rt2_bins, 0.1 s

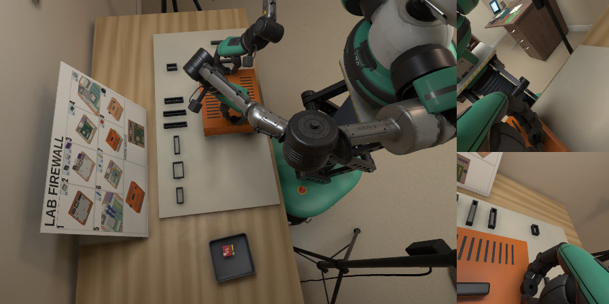R 446 -144 91, 1 2 -100, 87 -49 0, 17, tips 14 31 124, 24 62 125, 7 64 125, -10 43 56, -22 41 51. L 447 41 93, 0 0 -100, 93 -37 0, 18, tips 14 -29 124, 23 -61 126, 6 -62 125, -11 -43 56, -22 -42 51. Base. Camera 545 455 850, -8 -38 -92, -99 13 4

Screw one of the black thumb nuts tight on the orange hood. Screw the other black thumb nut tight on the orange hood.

0 128 128 128 128 129 122 245 126 123 130 129 131 129 128 132 130 128 128 128 128 128 128 128 128 128 128 128 121 246 128 134 130 128 124 129 128 125 129 128 128 128 128 128 128 128 128 128
